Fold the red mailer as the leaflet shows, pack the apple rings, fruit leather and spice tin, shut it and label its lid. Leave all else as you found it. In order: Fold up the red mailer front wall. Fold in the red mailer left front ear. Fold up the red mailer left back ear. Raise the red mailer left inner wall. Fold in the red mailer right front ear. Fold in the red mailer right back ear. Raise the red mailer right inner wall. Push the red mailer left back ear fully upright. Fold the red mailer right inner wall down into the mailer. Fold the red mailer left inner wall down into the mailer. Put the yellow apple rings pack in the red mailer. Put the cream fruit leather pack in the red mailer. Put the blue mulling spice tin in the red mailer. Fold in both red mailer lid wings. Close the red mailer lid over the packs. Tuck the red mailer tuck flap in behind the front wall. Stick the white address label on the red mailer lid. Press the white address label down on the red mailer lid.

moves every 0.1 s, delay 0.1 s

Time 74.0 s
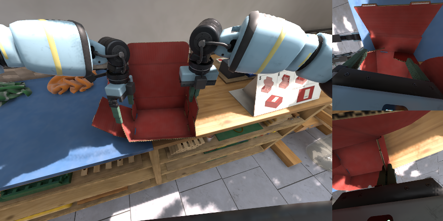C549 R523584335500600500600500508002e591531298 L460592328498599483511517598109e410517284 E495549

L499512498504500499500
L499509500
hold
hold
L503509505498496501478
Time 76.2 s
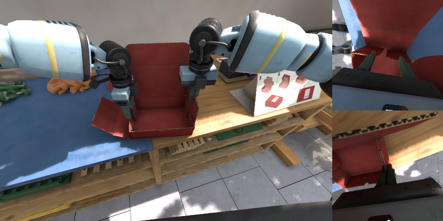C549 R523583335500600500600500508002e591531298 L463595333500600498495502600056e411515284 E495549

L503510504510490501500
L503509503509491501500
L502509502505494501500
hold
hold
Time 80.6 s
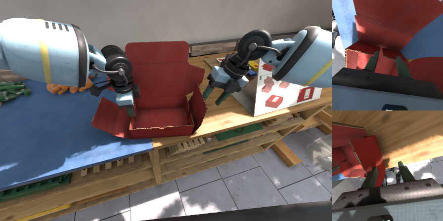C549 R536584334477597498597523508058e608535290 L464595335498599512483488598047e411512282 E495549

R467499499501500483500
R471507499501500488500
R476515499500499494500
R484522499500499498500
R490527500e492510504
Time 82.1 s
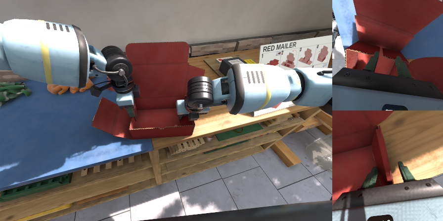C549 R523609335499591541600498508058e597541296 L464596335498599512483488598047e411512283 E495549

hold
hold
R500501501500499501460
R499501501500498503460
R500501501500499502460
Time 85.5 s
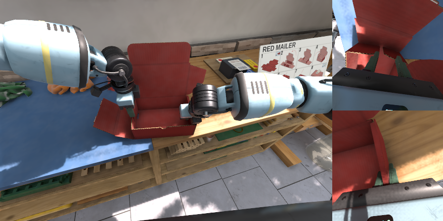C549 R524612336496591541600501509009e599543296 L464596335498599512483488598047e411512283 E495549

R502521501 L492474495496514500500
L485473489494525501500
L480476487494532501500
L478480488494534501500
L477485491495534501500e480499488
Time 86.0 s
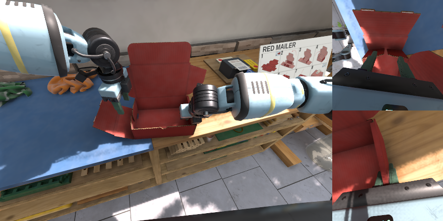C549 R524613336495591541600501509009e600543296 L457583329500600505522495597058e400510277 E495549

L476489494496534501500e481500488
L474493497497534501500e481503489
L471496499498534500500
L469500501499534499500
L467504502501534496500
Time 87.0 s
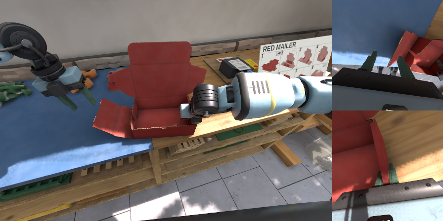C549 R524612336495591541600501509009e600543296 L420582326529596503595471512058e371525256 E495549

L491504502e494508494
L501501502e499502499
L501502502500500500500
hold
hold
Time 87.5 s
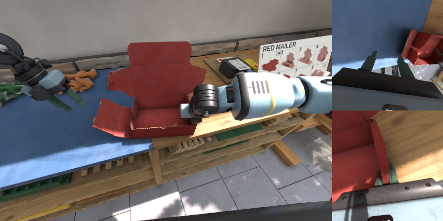C549 R524612336495591541600501509009e600543296 L418583326534594503594466508058e369527254 E495549

L501501502
hold
L502501503
hold
hold
hold
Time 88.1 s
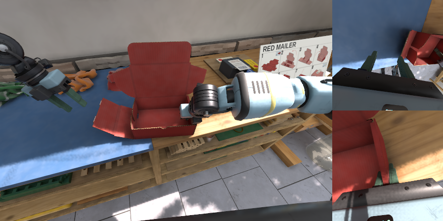C549 R524612336495591541600501509009e600543296 L418582326534594503594466508058e369527255 E495549

L503521502499500498500
L507541502500500495500
L512549502500500493500e499521504
Re498507501 L517542503501500491500e502518504
L528528504501500489500
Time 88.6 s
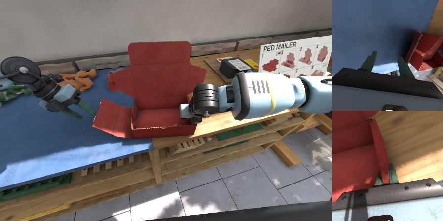C549 R524612336495591541600501509009e599543296 L423599326543590504590457508058e369535256 E495549

L535512505501500489500
L531492505500500497500
L523476504499500505500
L521468504500500509500
L522470504499500511500e517473515
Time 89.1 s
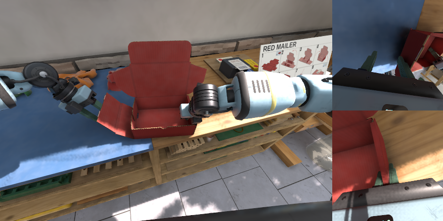C549 R524612336495591541600501509009e599542296 L438594328544590504589455507058e373533262 E495549

L525474504499500513500e523471519
L528478505499500514500e529471522
L531484505498500516500e536474525
L533489505498500517500e543474526
L534495505498500518500
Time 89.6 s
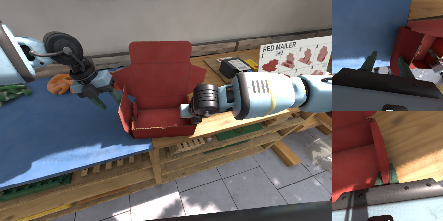C549 R524612336495591541600501509009e599542296 L453583329519598502598481508058e390518274 E495549

L533499505499500517500
L529508504499500512500
L524516503499500506500
L517523503499501502500
L511527502500501500500
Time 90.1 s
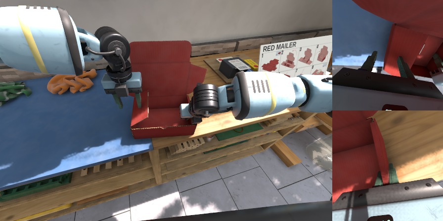C549 R524612336495591541600501509009e599542296 L467587330499600500600501509058e409516284 E495549

L505529502502500500500
L502528502505500501500e500507502
L500528504509500502500e502501501
L498527505513500504500
L495524505516500505500
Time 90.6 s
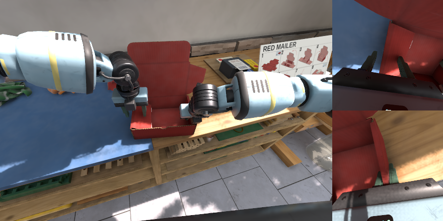C549 R524612336496591541600501509009e599542296 L468601331496599514600503509058e411518285 E495549

L493519505517500504500
L492515506518500502500
L493512506517501501500e493501498
L496507504511501500500e493505499
hold
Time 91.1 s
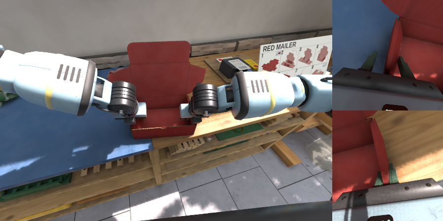C549 R524612336496591541600501509009e599542296 L465608332493590542599503510058e409518284 E495549

hold
hold
L500502502500500499460
L501503502500501497460
L499503502500501498460
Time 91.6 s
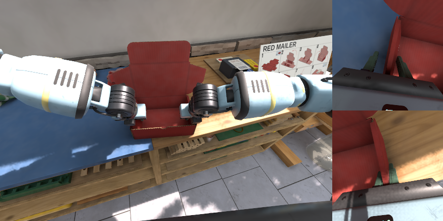C549 R524612336495591541600501510009e599542296 L466608332496590543600500508037e408519284 E495549

L494503502499500500472
hold
hold
hold
hold
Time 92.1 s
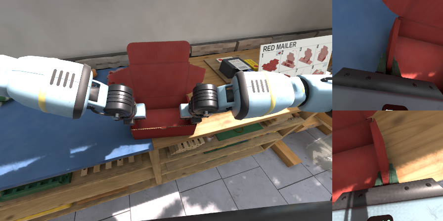C549 R524612336495591540600501510009e599542296 L465607332497591542600499509010e407519284 E495549

L497504503500500501497
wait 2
L499509503
L500514503
L500520503
L500524502
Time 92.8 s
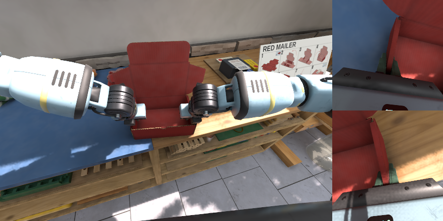C548 R524612336495591540600501509009e599542296 L465608333496590543600500510010e408520285 E495549

L500526502498501501503
L499525501498502500497e499517504
L499523502499502500497e497516503
Le501516504
L499521503501501501497
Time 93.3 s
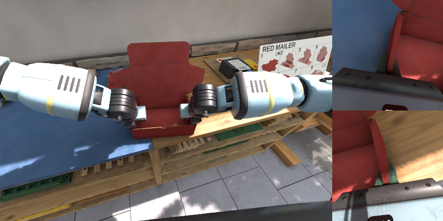C548 R524613337495591540600501509009e599543297 L465612333496591541600500509010e407523286 E495549

L499521503
hold
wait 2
R502515502501500500531 L500515503501501500540
R501509502 L500510503501500500540
R500503502501499501500 L500504503501500501540
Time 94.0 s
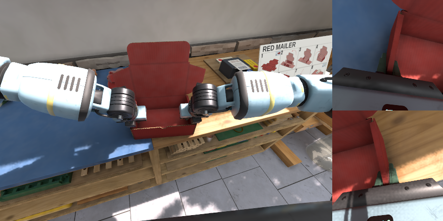C549 R524612336496592539600500509031e599542296 L466611332497592540600500509029e407523285 E495549

R499497503 L500498503501500501540
R500489502500500501500 L500489502499500500536
R499480500497500500500 L500479500497500500500
R499468497493500499500 L500466497493500500500
R499458495490500499500 L500457495489500499500
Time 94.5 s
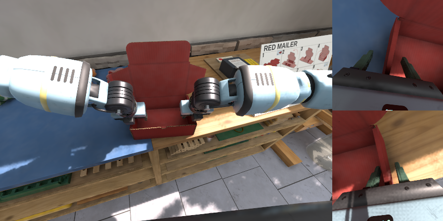C549 R524606335495593535600501510040e599537295 L465604331496593536600501509080e405518282 E495549

R498453492489499499500 L498454492488498498500e494477489
R496454487489498498500 L494456487489496498500
R490459476490494498500 L486461477491491498500
R484465467492490498500 L477468467493485498500
R480467462494488498500e488479501 L474471462494482498500e468493476
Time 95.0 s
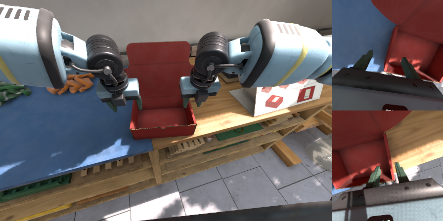C549 R521583327497598517599501516040e596526295 L461582323498598518598499519080e397507273 E495549

R480468460494488498500e486479501 L474471462495482498500e467498475
R480469461494488498500e484481501 L474472463495482498500e467505476
R480469461494487498500e482482501 L474471463494482498500e467511477
R480469461494487498500e481482501 L473472462494482498500e469514477
R481469462494488498500e480482500 L473472462495481498500e472510474
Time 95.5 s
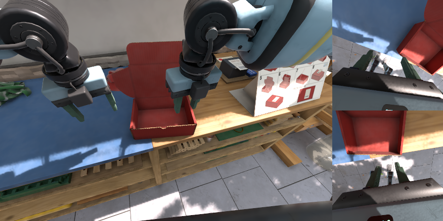C549 R510565306498600507592500538040e587515295 L447566303498600508587498550080e380510260 E495549

R485475468494490498500e483486500 L474472463495481499500
R489481476496493499500 L476473465495483499500e479502472
R494490487498496500500 L485483478496489499500e487504483
L494495492
R500501501499500500500
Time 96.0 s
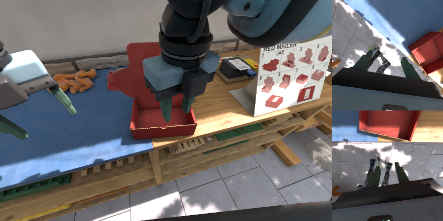C549 R504554293499600500586501551040e582510295 L437554287500600500571500571080e371512249 E495549

hold
hold
hold
hold
R500500500 L499500499
L498500498
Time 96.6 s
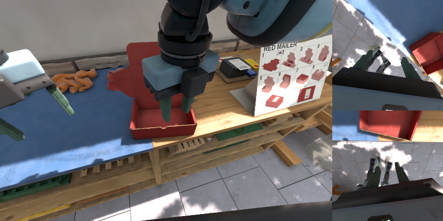C549 R504555293499600499586501550040e581510295 L436554287500600500571501571080e371512249 E495549

hold
L500500500
hold
R501500500
R500495499e498507505 L500495500e499509507
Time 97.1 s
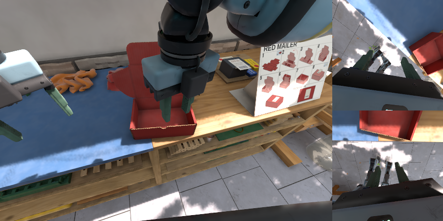C549 R504554293499600499586501550040e582510295 L436553286500600500571501571080e371512249 E495549

R500487499e495512508 L500487499e499514513
R500480501501500500500e493508508 L500480500501500500500e501511513
R500475500e492503505 L501475500e503506513
R500477499e493497503 L501477500e504501510
R500481500e495494501 L500481499e503497507
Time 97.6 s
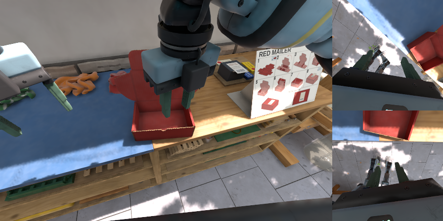C549 R504552295499600500586501550040e578521300 L436551288500600501571500571080e371524258 E495549

R500479500e495491500 L500479500e504494506
R500481500e496490499 L500481500500500500500e504493505
R500482500e496491498 L500481500e504493505
R500483500e497490498 L500483500e504494503
R500484500e497492498 L500485500e504493502
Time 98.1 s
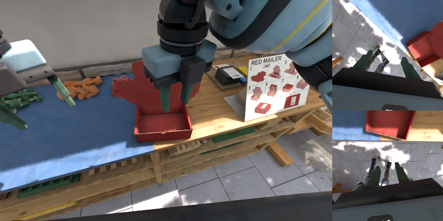C549 R504553300499600500586501550040e576529304 L436552293500600501571500571080e373534265 E495549

R500489501e497496498 L500489501499500500500e502491499
R500497501499500500500e497502499 L500497501e501493497
Re498503499
R500502500
hold
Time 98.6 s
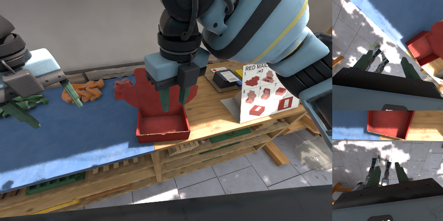C549 R503558303499600499586501550040e575535306 L435557296500600500571500571080e373537267 E495549

hold
hold
B501499499
B503497498
B505494496
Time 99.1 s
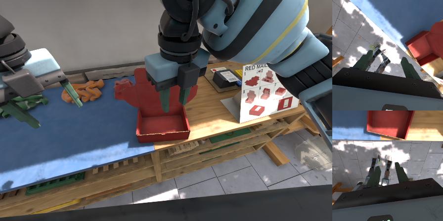C549 R504558303499600499586501550040e575535307 L435557296500600500571500571080e374536267 E495549

B507491494
B510489492
B512486490
B514484489
B516481487
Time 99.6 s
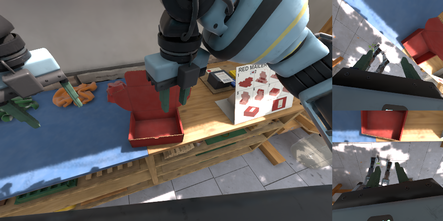C549 R504558303499600499586501550040e575534306 L435557296500600500571500571080e374536267 E495549

B518479485
B520477483
B521475482
B523473481
B525471480
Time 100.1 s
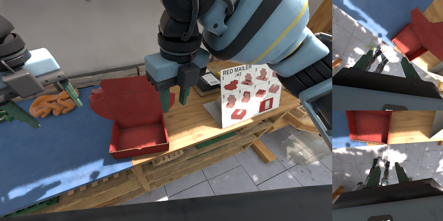C549 R504558303499600499586501550040e575534306 L435557296500600500571500571080e374536267 E495549

B527469478
B528467477
B529465475
B530464475
B531463474
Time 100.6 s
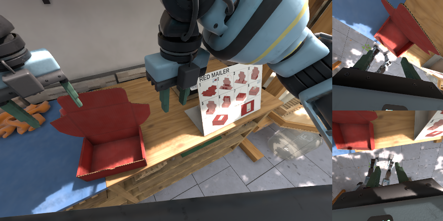C549 R504558303499600499586501550040e575534306 L435557296500600500571500571080e373536267 E495549

B532462473
B533460472
B534460472
B534459471
B534459471
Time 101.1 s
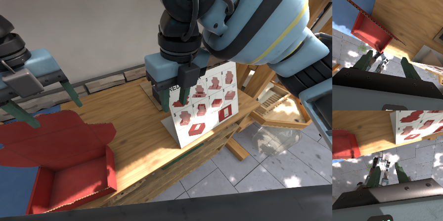C549 R504558303499600499586501550040e575534306 L435557296500600500571500571080e373536266 E495549

B535458471
B535458471
B535458471
L500500500 B534459471
B534459471
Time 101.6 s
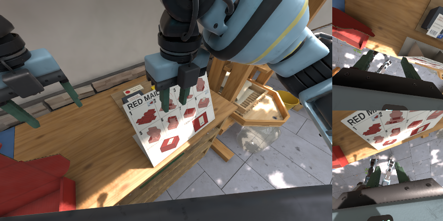C549 R504558303499600499586501550040e575534306 L435557296500600500571500571080e373536266 E495549

B534460471
B534460472
B532461473
B532462473
B531464474
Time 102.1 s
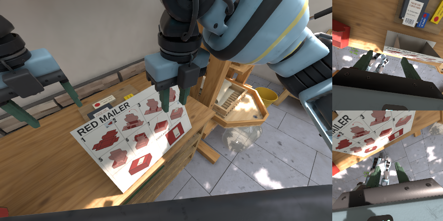C549 R504558303499600499586501550040e575534306 L435557296499600500571500571080e373536266 E495549

B530465475
B528466477
B527468477
B525470479
B524471480
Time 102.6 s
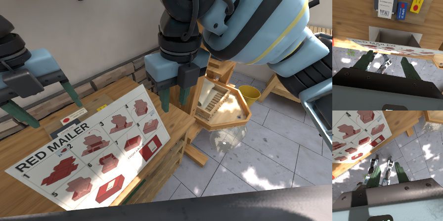C549 R504558303499600499586501550040e573534305 L435557296499600500571500571080e371536264 E495549

B523473481
B521476482
B519478484
B517480486
B515483488
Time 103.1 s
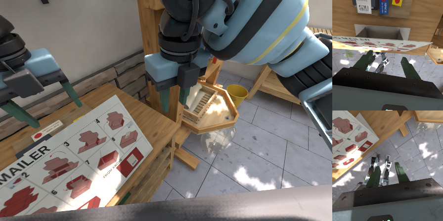C549 R504558303499600499586501550040e575534306 L435557296499600500571500571080e373536266 E495549

B513485490
B511488491
B508490493
B506493495
B504495497
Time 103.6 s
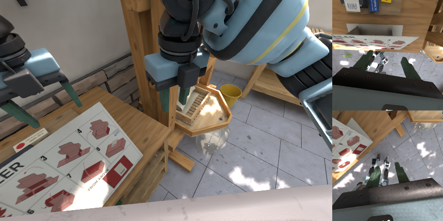C549 R504558303499600499586501550040e575534306 L435557296499600500571500571080e373536266 E495549

hold
hold
hold
hold
hold
